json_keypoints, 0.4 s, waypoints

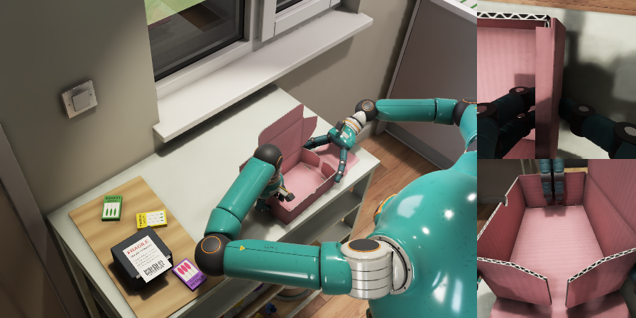R 463 -92 47, -4 93 -37, 100 4 0, 126, tips 0 -79 144, 12 79 144, -12 76 146. L 450 120 31, 0 -13 -99, -6 99 -13, 3, tips 0 8 142, 12 -12 144, -12 -12 144. Base. Camera -142 800 1242, 49 -45 -75, -66 -75 2
{"right": {"points": [468.2, -203.3, 90.9, 390.2, -95.1, 46.8, 536.1, -88.6, 46.5], "thumb": [0.0, -78.9, 143.7], "index": [11.5, 79.2, 144.4], "middle": [-11.5, 76.2, 145.9]}, "left": {"points": [450.6, 135.9, 149.7, 449.8, 131.4, 29.2, 451.2, 108.7, 32.3], "thumb": [0.0, 8.0, 141.5], "index": [11.5, -12.0, 144.4], "middle": [-11.5, -12.0, 144.5]}, "base": [0.0, 0.0, 0.000]}

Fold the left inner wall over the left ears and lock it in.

{"right": {"points": [467.9, -201.6, 90.6, 390.6, -93.4, 46.6, 534.8, -86.7, 46.4], "thumb": [0.0, -75.2, 145.4], "index": [11.5, 75.7, 146.0], "middle": [-11.5, 73.8, 146.8]}, "left": {"points": [448.9, 156.3, 146.0, 449.6, 132.3, 28.0, 450.7, 113.1, 33.6], "thumb": [0.0, -13.7, 128.6], "index": [11.5, 6.4, 135.9], "middle": [-11.5, 6.3, 136.0]}, "base": [0.0, 0.1, 0.000]}
